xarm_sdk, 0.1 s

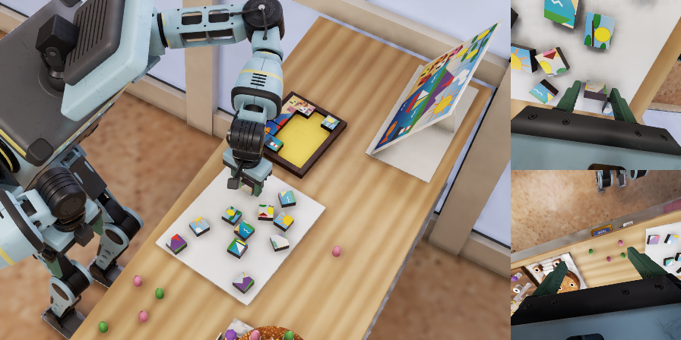R 357 -244 224, 0 0 -100, 0 100 0, 110. L 473 197 36, -1 7 -100, -100 1 1, 54. Base. Camera 1023 -700 1579, -29 50 -81, 82 57 5
right.set_servo_cartesian([356.8, -243.5, 223.7, -180.0, 0.0, -180.0])
right.set_gripper_position(850)
left.set_servo_cartesian([473.3, 197.3, 36.3, 179.6, 3.8, -90.7])
left.set_gripper_position(417)
base.move(0.0, 0.0, 0.0)

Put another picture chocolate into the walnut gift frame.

right.set_servo_cartesian([356.9, -243.7, 223.5, -180.0, 0.0, -180.0])
left.set_servo_cartesian([473.5, 193.1, 37.0, 179.8, 13.8, -90.7])
base.move(0.0, 0.1, 0.0)
